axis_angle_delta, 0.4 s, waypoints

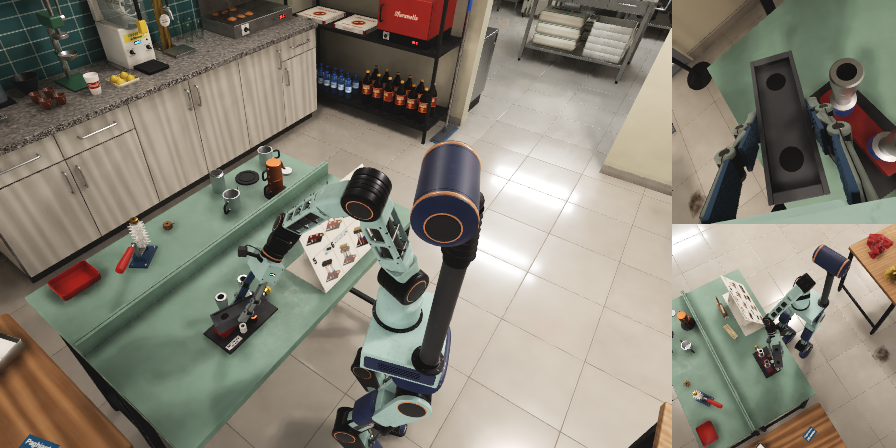R 467 145 176, 35 54 -76, 73 -67 -14, 53. Base. Camera -18 810 1199, 21 -72 -66, -96 -30 1

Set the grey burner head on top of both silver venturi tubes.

position: -0.6 -4.6 4.6; rotation: 0.02 -0.38 0.93 22.7; gripper: 4.4
base: 0.0 0.0 0.0
